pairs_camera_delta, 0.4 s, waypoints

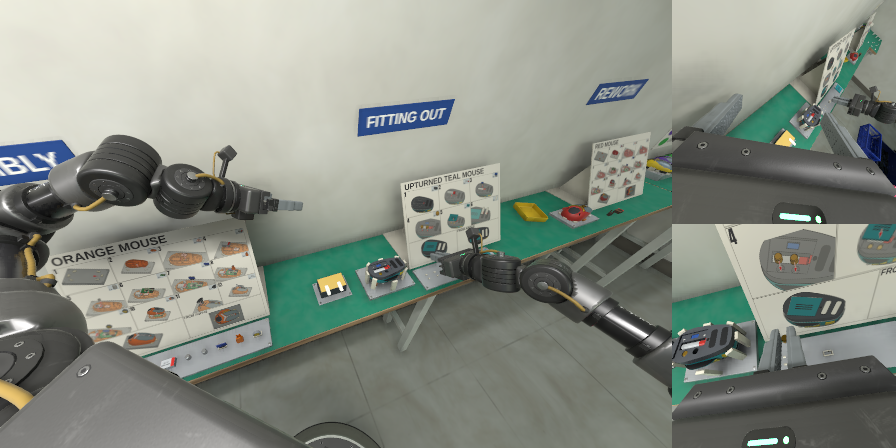R 319 102 709, -26 -4 96, 94 -24 25, 9. L -134 -56 549, 61 -1 79, 77 24 -59, 110. Base. Camera 643, 0 -75 -66

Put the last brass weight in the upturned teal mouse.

R: position x=-104 y=+13 z=-19 rotation rx=-1.7 ry=+0.0 rz=-0.7 grip=-9 | L: position x=+0 y=+0 z=+0 | base forward=+0 left=+0 turn_left=+0.0
